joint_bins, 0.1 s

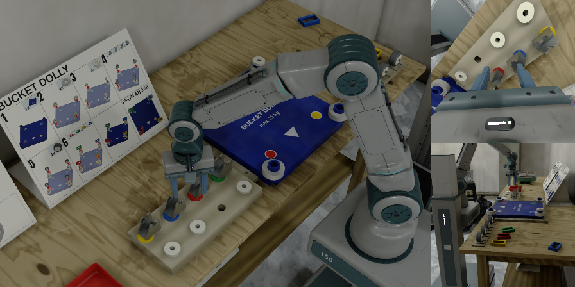R joints 52 19 1 106 0 56 -106, 346 -364 119, -1 1 -100, 81 -58 -1, 56. Torso joints 453. Base. Camera 955 283 1200, -51 -47 -72, -69 73 1

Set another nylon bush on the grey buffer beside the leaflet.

121 132 131 123 127 129 133 129 128 128 128 128
